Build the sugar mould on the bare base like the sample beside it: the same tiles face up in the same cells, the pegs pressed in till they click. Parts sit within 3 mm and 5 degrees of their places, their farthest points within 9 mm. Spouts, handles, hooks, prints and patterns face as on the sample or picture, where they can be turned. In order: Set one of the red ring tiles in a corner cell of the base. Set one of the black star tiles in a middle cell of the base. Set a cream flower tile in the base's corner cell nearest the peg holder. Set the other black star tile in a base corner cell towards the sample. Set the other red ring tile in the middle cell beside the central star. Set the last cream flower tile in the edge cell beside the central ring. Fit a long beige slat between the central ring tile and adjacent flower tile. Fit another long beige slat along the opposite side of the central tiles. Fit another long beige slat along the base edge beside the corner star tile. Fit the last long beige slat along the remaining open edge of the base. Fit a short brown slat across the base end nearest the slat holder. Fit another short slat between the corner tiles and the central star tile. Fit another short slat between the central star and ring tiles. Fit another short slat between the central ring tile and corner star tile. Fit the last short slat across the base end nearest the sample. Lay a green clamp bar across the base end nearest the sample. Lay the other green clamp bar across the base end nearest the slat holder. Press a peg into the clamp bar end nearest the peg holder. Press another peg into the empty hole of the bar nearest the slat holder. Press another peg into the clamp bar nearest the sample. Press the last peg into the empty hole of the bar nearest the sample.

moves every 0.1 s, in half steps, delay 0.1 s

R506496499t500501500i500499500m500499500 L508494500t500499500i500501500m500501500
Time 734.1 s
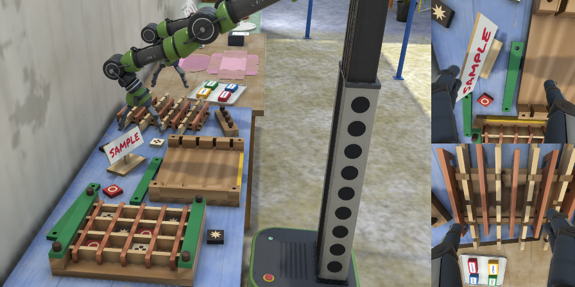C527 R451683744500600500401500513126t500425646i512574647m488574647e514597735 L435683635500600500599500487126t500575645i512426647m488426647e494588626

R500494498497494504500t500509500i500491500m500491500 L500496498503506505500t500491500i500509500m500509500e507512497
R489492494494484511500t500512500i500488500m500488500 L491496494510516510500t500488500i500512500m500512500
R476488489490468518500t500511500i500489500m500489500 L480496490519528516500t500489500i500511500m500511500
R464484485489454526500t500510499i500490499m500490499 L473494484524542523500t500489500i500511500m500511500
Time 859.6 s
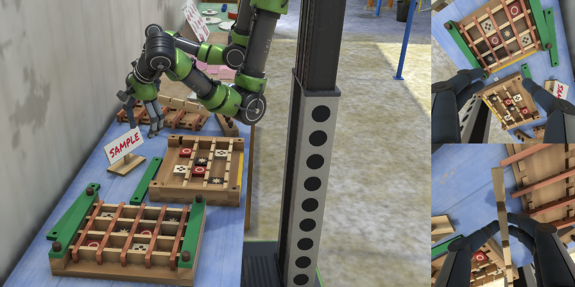C527 R435678704505600501545497589006t500489644i512512646m488512647e524635700 L452637541497600498421499562059t500539646i512462647m488462647e523633573

R535476374500434498500
R535476374500434498500
R533478376500434500500
R533480376500434500500
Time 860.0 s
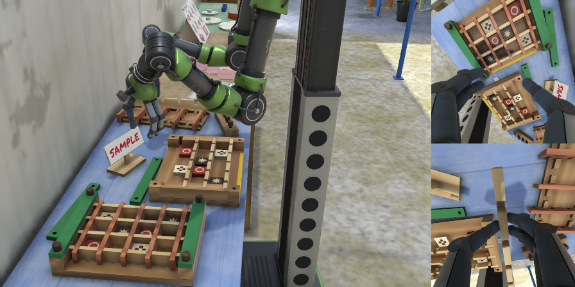C527 R441674682504600504506495600006t500489644i512512646m488512647e524635697 L452637541497600498421499562059t500539646i512462647m488462647e523633573

R533488374500432500500
R535494374500432500500
R533504374500434500500
R535512376500434500500
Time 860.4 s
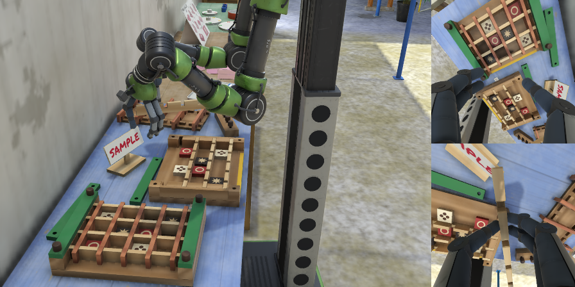C527 R446672660501600507465494594006t500489644i512512646m488512647e521635693 L452637541497600498421499562059t500539646i512462647m488462647e523633573

R533526376500434500500
R535538376500434500500
R535544376500434500500
R535546376500434500500t500527485m500472484
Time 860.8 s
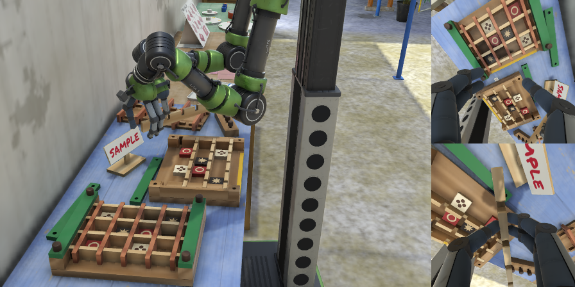C527 R452676637498600507431493572006t500489644i512512646m488512647e516633686 L452637541497600498421499562059t500539646i512462647m488462647e523633573

R534546378500434500500
R534546380500434500500
R532548388500440500500
R530552402500446500500
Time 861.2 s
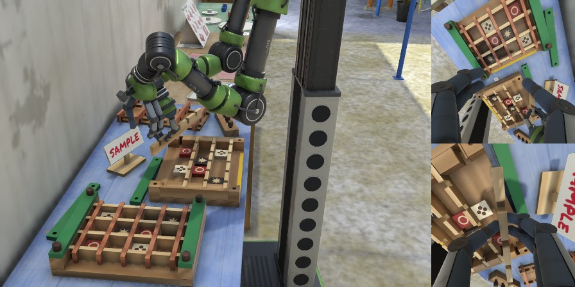C527 R457684615495600507408492539006t500489644i512512646m488512647e510629674 L452637541497600498421499562059t500539646i512462647m488462647e523633573

R522552429500460500500
R515546456498474500500
R508530481
hold
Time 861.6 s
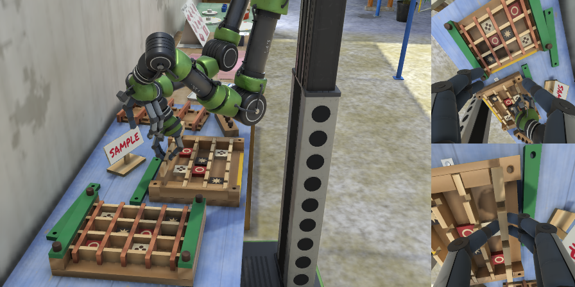C527 R461694600493600505401492512006t500489644i512512646m488512647e505624663 L452637541497600498421499562059t500539646i512462647m488462647e523633573

R502502500
hold
hold
R502504502500498502500
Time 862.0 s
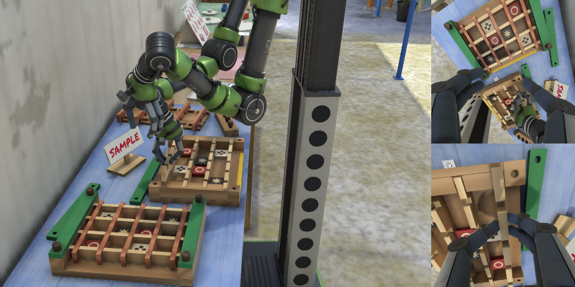C527 R461696599493600504401493511006t500489644i512512646m488512647e505623662 L452637541497600498421499562059t500539646i512462647m488462647e523633573

R502512502498498502500
R502514502
R502508502496500499500
R504504503
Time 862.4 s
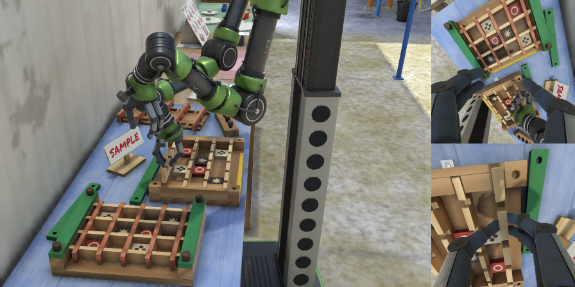C527 R461698599493600503401492510006t500489644i512512646m488512647e505623662 L452637541497600498421499562059t500539646i512462647m488462647e523633573

R503504505
R503506507
R503506507502500500500
R503508505504500501500
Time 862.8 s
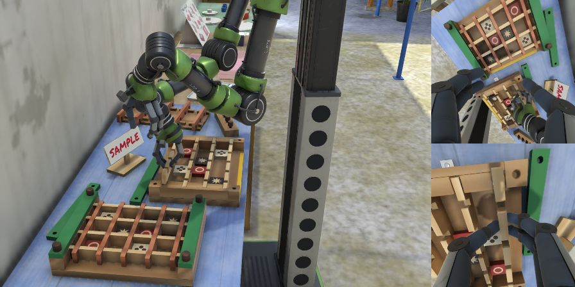C527 R461699600493600502401493510006t500489644i512512646m488512647e505624663 L452637541497600498421499562059t500539646i512462647m488462647e523633573

R502510502506500501500
R500510498
R501510496504500499500
R501512496
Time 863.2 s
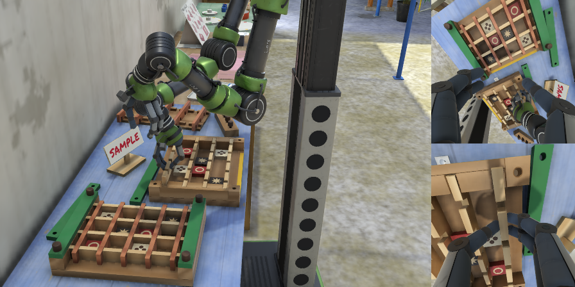C527 R461701600493600505401492510006t500489644i512512646m488512647e504623662 L452637541497600498421499562059t500539646i512462647m488462647e523633573

R502514498502500500500
R502512498t500526485m500471483
hold
hold
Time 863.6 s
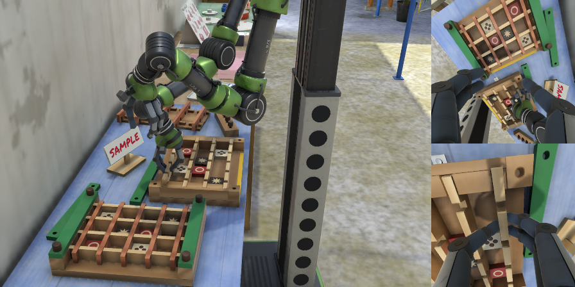C527 R461704599493600506401492510006t500488644i512512646m488512647e503622660 L452637541497600498421499562059t500539646i512462647m488462647e523633573

hold
hold
R502508498
R502520498502500500500
R502526498
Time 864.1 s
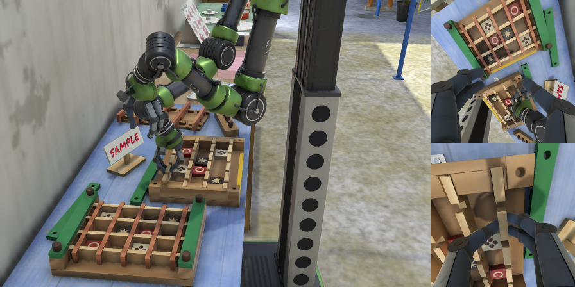C527 R461705599493600506401492510006t500488644i512511646m488512647e503621660 L452637541497600498421499562059t500539646i512462647m488462647e523633573

R502524500
hold
hold
hold
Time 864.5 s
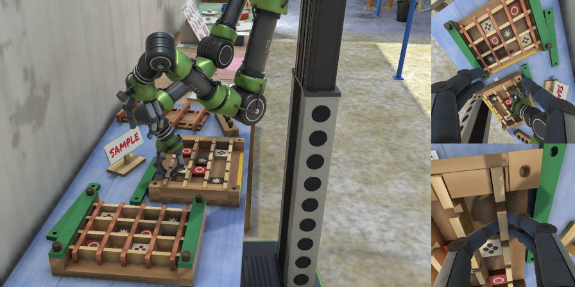C527 R461709599493600507401492510006t500488644i512511646m488512647e501620658 L452637541497600498421499562059t500539646i512462647m488462647e523633573

hold
R502500500t500514494i500486494m500485493
R502502500t500499500i500499500m500499500
R502502500502500500500t500499500i500501500m500501500
Rt500498500i500503500m500503500
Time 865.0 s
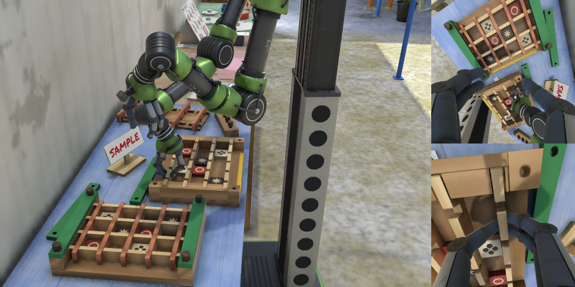C527 R461709599493600507401492510009t500486645i512512646m488513647e501620658 L452637541497600498421499562059t500539646i512462647m488462647e523633573

Rt500497500i500504500m500504500
hold
Rm500503500
Rt500499500i500502500
Rt500499500
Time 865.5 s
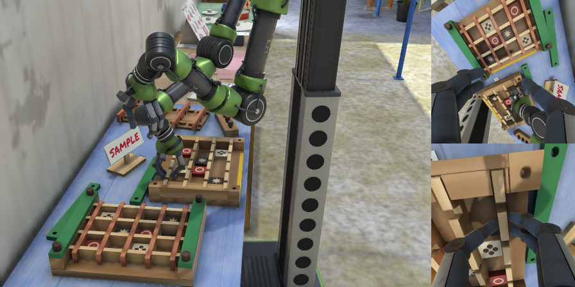C527 R461709599493599508401492510016t500483645i512516647m488517647e501619657 L452637541497600498421499562059t500539646i512462647m488462647e523633573

R503498505t500498500
R503498505
R503498505
hold
hold
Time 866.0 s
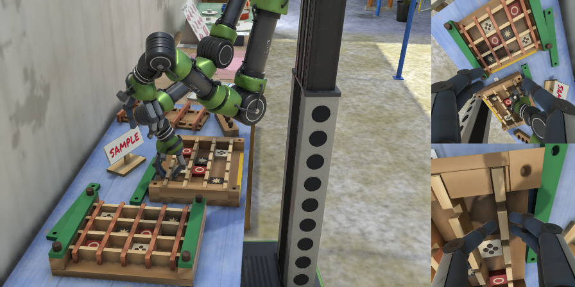C527 R461709600493599508401492510019t500481645i512518647m488518647e501620657 L452637541497600498421499562059t500539646i512462647m488462647e523633573

hold
R502480502
R501458506500502500500
R494432519498510500500
R486416540498524500500
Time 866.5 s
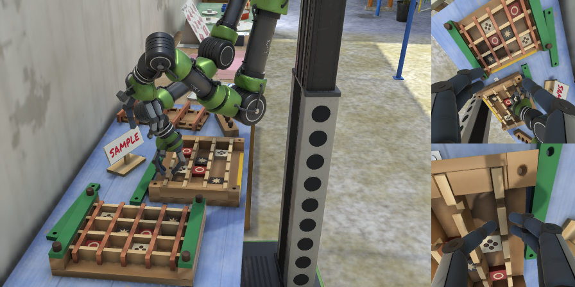C527 R461705600493599508401492511019t500481645i512518647m488518647e502621659 L452637541497600498421499562059t500539646i512462647m488462647e523633573

R473416574498544500500
R461422606500562500500
R452432627500574500500
R451438633498580498500
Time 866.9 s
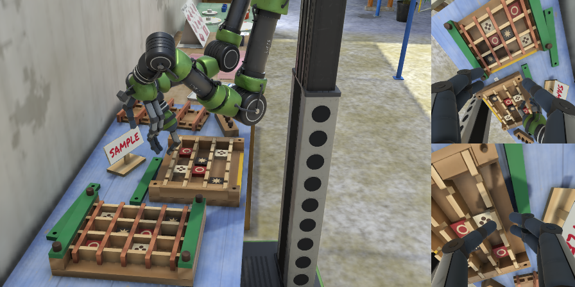C527 R456691613495600508408492537019t500481645i512518647m488518647e507627670 L452637541497600498421499562059t500539646i512462647m488462647e523633573

R451440635498582500500
R449442635498582500500
R449454633498580500500
R449470633498580500500
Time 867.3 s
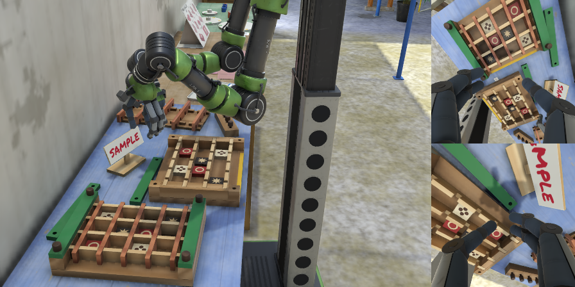C527 R447680637500600508437494577019t500481645i512518647m488518647e512632684 L452637541497600498421499562059t500539646i512462647m488462647e523633573

R451486633500578500500
R451494633500580502500
R451502633500580502500
R451508633500580502500
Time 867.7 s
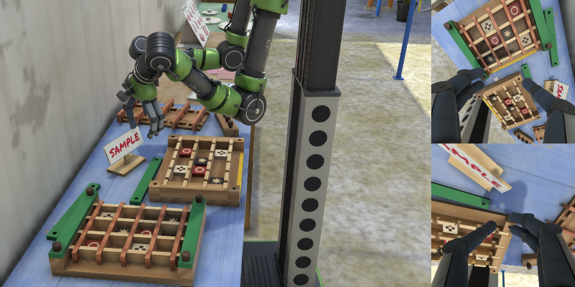C527 R438677660503600505481495598019t500481645i512518647m488518647e516634692 L452637541497600498421499562059t500539646i512462647m488462647e523633573

R451518633500578502500
R449526633500578502500
R449532633501578504500
R449534633501580504500
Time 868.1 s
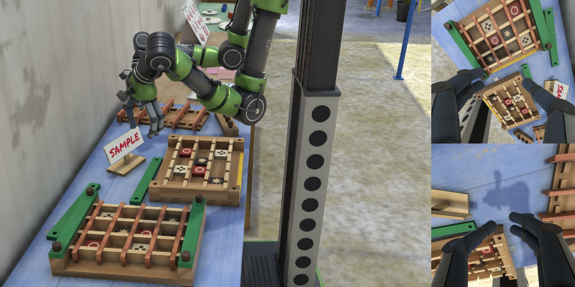C527 R429681683505600502529497596019t500481645i512518647m488518647e517634697 L452637541497600498421499562059t500539646i512462647m488462647e523633573

R451534633501580504500
R450532631501580504500
R449532633502578502500
R450534631502578502500
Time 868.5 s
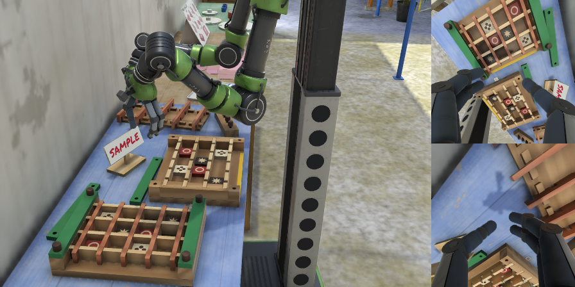C527 R420687707504600499571497570019t500481645i512518647m488518647e516634701 L452637541497600498421499562059t500539646i512462647m488462647e523633573

R449534633504578503500
R450534631504580503500
R450532631503580505500
R450532629505578505500
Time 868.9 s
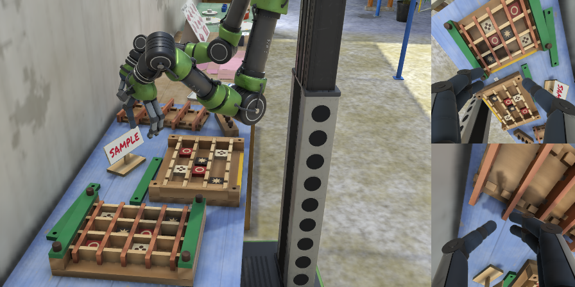C527 R411693730503600498596498529019t500481645i512518647m488518647e509631707 L452637541497600498421499562059t500539646i512462647m488462647e523633573

R454536621505572503500
R459540606504564503500
R470544578504546503500
R480544547504530501500
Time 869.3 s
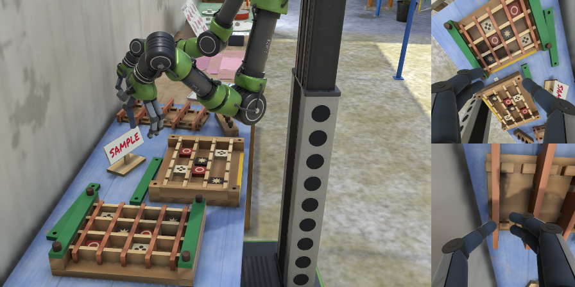C527 R403700751501600498599499486019t500481645i512518647m488518647e499626714 L452637541497600498421499562059t500539646i512462647m488462647e523633573

R492530521
hold
hold
hold
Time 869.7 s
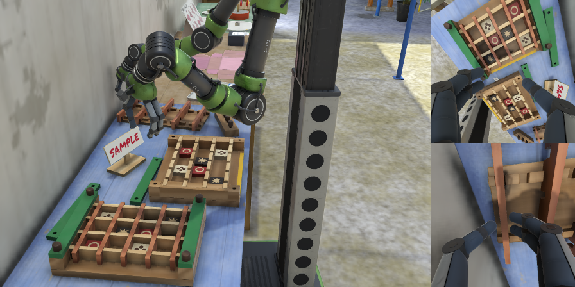C527 R401705756501600499597499476019t500481645i512518647m488518647e493623717 L452637541497600498421499562059t500539646i512462647m488462647e523633573

R502500498
hold
hold
R500508498500502502500
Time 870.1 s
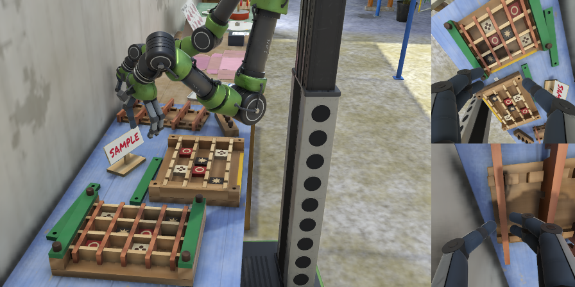C527 R401705755501600500597499477019t500481645i512518647m488518647e493623717 L452637541497600498421499562059t500539646i512462647m488462647e523633573

R501518496
R501526496
R502528498
R502520500
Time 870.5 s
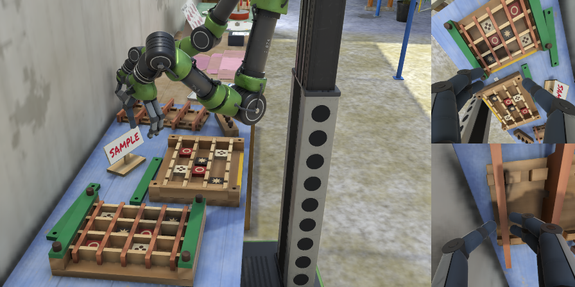C527 R401709755500600499597500476019t500481645i512518647m488518647e492623717 L452637541497600498421499562059t500539646i512462647m488462647e523633573

hold
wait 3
R502498498
R503498496
R501498494
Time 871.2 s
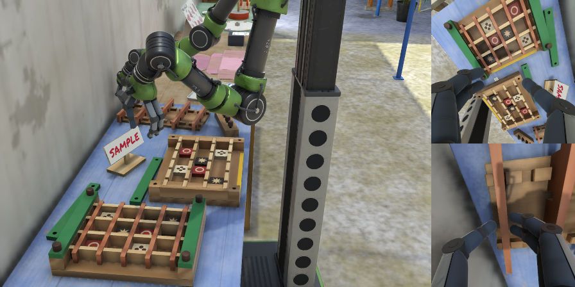C527 R401711755500600499597500476019t500481645i512518647m488518647e491622718 L452637541497600498421499562059t500539646i512462647m488462647e523633573

hold
hold
hold
R502500500t500501500i500498500m500496499
R504500503t500504500i500495500m500494499
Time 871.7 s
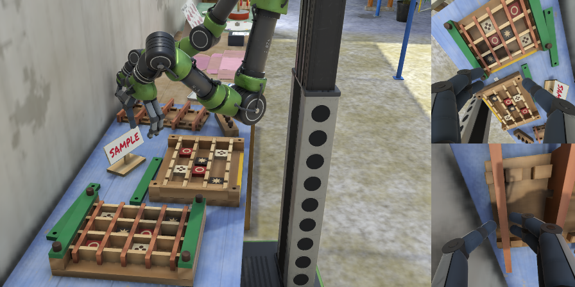C527 R401711754500600499597500476019t500481645i512518647m488518647e491622717 L452637541497600498421499562059t500539646i512462647m488462647e523633573

Rm500494500
Rt500504500i500495500m500495500
Rt500504500i500495500m500495500
Rt500499501i500495500m500500499
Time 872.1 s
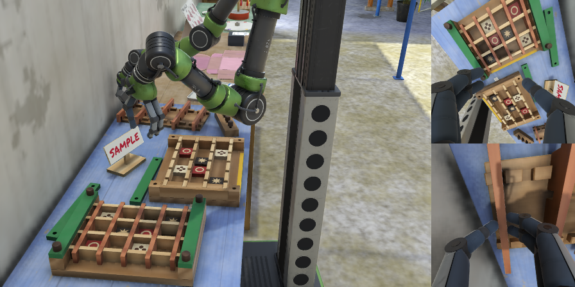C527 R401711755500600499597500476011t500484645i512513647m488513647e491622718 L452637541497600498421499562059t500539646i512462647m488462647e523633573

Rt500505498i500495498m500494498
R500496498t500518491i500487493m500485493
R500482500t500529483i500479488m500477488
R500462500t500530481i500477487m500476487
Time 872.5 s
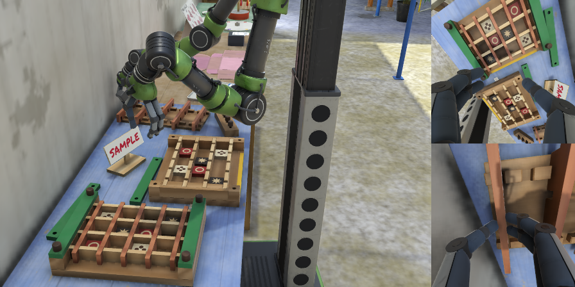C527 R401711755500600499597500476008t500486645i512511646m488511646e491622718 L452637541497600498421499562059t500539646i512462647m488462647e523633573

R502444500t500529483i500477488
R507434495502498502500m500475487
R525432476500488500500t500527484
R544434454500476500500i500476488
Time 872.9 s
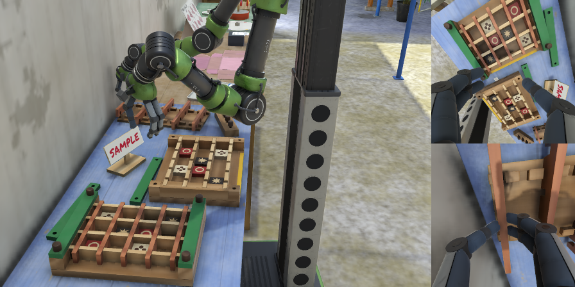C527 R401703755500600500597500476006t500488643i512511646m488511646e495624716 L452637541497600498421499562059t500539646i512462647m488462647e523633573

R570448424500462498500
R591466402500452498500
R606480388498446498500
R609488383498442498500
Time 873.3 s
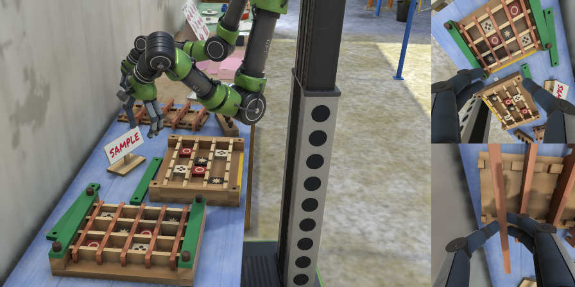C527 R411693743500600500600500496006t500488643i512511646m488511646e509631709 L452637541497600498421499562059t500539646i512462647m488462647e523633573

R611492383499440496500
R609494381499440496500
R611494381499440496500
R611494381500440498500
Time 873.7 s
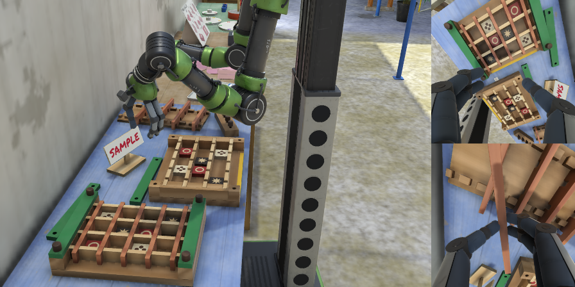C527 R430691722502600501595498531006t500488643i512511646m488511646e528636700 L452637541497600498421499562059t500539646i512462647m488462647e523633573

R611494383500440498500
R611494383500442498500
R609496383499442496500
R609500381499442496500
